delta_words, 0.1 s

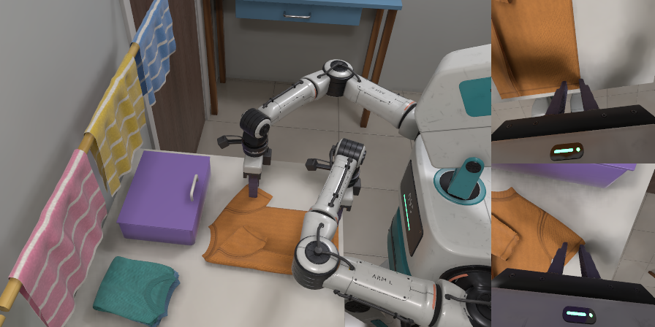R 21 1039 841, 0 100 0, 12 0 99, 29. L 241 1039 738, 0 100 0, 13 0 99, 30. Base. Camera 1054, 0 74 67, 100 0 0

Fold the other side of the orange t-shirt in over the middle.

R down 1 near 3 tipaway 0 close 6 L left 1 down 1 near 2 close 9 B500500500
